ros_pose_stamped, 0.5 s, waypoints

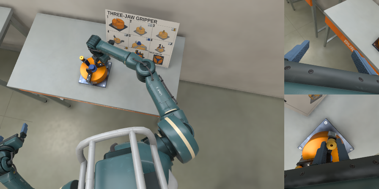R 627 -167 112, 0 0 -100, -97 -26 0, 25. L 487 384 239, 74 -6 -67, -8 -100 0, 110. Base. Camera 108 -102 1079, 22 -14 -97, -56 -83 -1
right_pose: {position: {x: 0.6265, y: -0.1666, z: 0.1124}, orientation: {x: 0.792, y: -0.610, z: -0.001, w: 0.001}}
right_gripper: {position: 0.0254}
left_pose: {position: {x: 0.4873, y: 0.3839, z: 0.2390}, orientation: {x: 0.913, y: -0.037, z: 0.406, w: 0.018}}
left_gripper: {position: 0.1100}
base: {forward: 0.0000, left: 0.0000, turn_left: 0.000}

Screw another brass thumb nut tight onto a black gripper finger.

right_pose: {position: {x: 0.6276, y: -0.1664, z: 0.1124}, orientation: {x: 0.657, y: -0.754, z: -0.001, w: 0.001}}
right_gripper: {position: 0.0000}
left_pose: {position: {x: 0.4878, y: 0.3843, z: 0.2387}, orientation: {x: 0.913, y: -0.037, z: 0.406, w: 0.018}}
base: {forward: 0.0002, left: 0.0001, turn_left: 0.000}
